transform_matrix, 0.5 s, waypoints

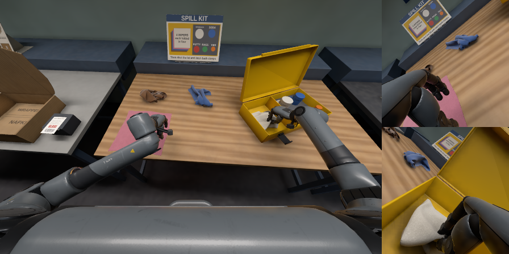R 597 -472 58, 17 7 -98, 92 34 18, 0, tips 15 29 123, 23 45 123, 6 45 124, -14 43 56. L 467 140 131, 0 0 -100, -100 5 0, 50, tips 17 -14 124, 27 -80 125, 6 -80 124, -13 -41 66. Base. Head 0 55. Camera 122 0 660, 57 0 -82, 0 -100 0
right matrix: -0.344 0.923 0.169 0.597 0.939 0.338 0.068 -0.472 0.005 0.182 -0.983 0.058; gripper: 0.000; thumb: 0.015 0.029 0.123; index: 0.023 0.045 0.123; middle: 0.006 0.045 0.124; ring: -0.014 0.043 0.056
left matrix: -0.047 -0.999 0.004 0.467 -0.999 0.047 0.004 0.140 -0.004 -0.004 -1.000 0.131; gripper: 0.050; thumb: 0.017 -0.014 0.124; index: 0.027 -0.080 0.125; middle: 0.006 -0.080 0.124; ring: -0.013 -0.041 0.066
base: 0.000 0.000 0.000
head: 0.001 0.961

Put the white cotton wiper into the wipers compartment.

right matrix: -0.345 0.931 0.123 0.579 0.939 0.341 0.049 -0.478 0.004 0.132 -0.991 0.034; thumb: 0.018 0.043 0.119; index: 0.022 0.039 0.120; middle: 0.006 0.039 0.120; ring: -0.013 0.042 0.057
left thumb: 0.017 -0.013 0.124; index: 0.026 -0.080 0.125; middle: 0.006 -0.081 0.124; ring: -0.014 -0.041 0.066
